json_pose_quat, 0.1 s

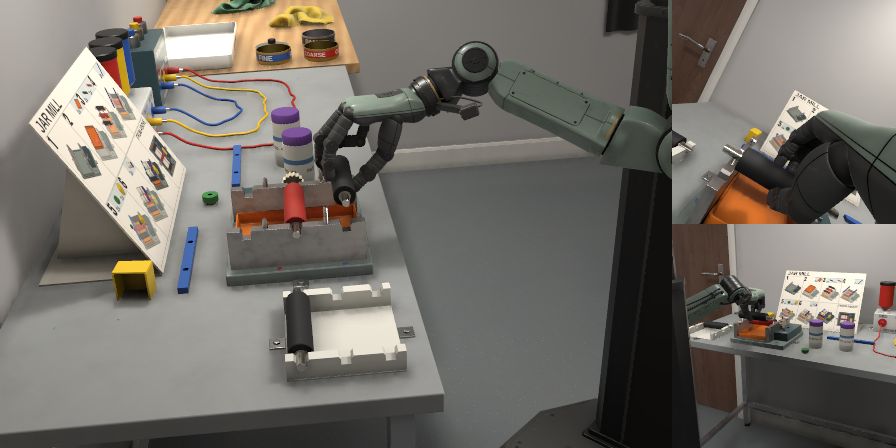R 369 -364 127, 46 -20 -86, 66 -58 48, 27, tips 20 33 148, 30 79 150, 7 79 150, -14 51 68. Base. Camera 1210 491 646, -62 -65 -45, -70 71 -5
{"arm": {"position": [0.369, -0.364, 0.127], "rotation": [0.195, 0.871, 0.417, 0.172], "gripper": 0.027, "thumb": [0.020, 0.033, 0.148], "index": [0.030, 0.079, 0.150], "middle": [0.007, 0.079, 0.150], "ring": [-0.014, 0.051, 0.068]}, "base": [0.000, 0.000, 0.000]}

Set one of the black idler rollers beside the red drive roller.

{"arm": {"position": [0.367, -0.365, 0.114], "rotation": [0.195, 0.871, 0.416, 0.170], "gripper": 0.012, "thumb": [0.025, 0.074, 0.132], "index": [0.028, 0.059, 0.143], "middle": [0.007, 0.060, 0.142]}}
